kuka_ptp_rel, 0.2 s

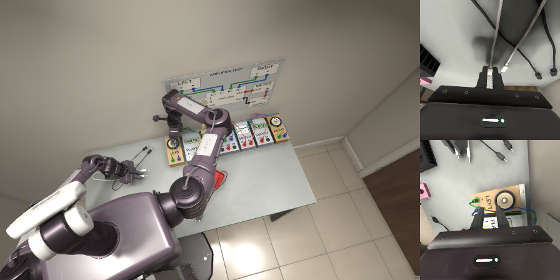R joints 77 49 -99 71 -72 16 -136, 497 -294 946, -16 27 -95, 91 -34 -25, 27. L joints 49 12 -80 60 -58 -5 14, 435 -63 832, -16 -47 -87, 94 -34 1, 11. Torso joints 873. Base. Camera -96 -205 2067, 40 -21 -89, -46 -89 0

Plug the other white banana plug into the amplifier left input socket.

R: PTP_REL {A1 -0.48, A2 -0.63, A3 0.20, A4 1.69, A5 0.63, A6 -2.03, A7 2.30}
L: PTP_REL {A1 1.15, A2 5.78, A3 1.07, A4 8.30, A5 -1.72, A6 -0.58, A7 -0.83}
L: GRIP(0.0)
